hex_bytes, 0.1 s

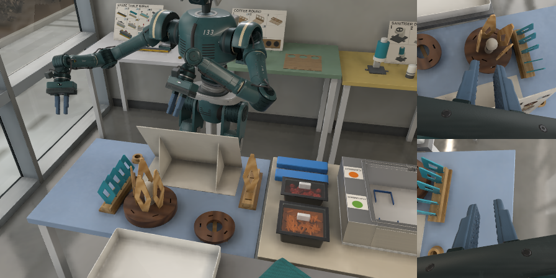R -617 741 1325, 2 77 -64, -100 1 -2, 21. L -140 658 1159, -36 82 -44, -77 0 64, 21. Base. Camera 1055, -1 56 83, 100 2 0

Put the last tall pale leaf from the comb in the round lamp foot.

800800800800800800D037D47D56DB7BE83B868C94800800800
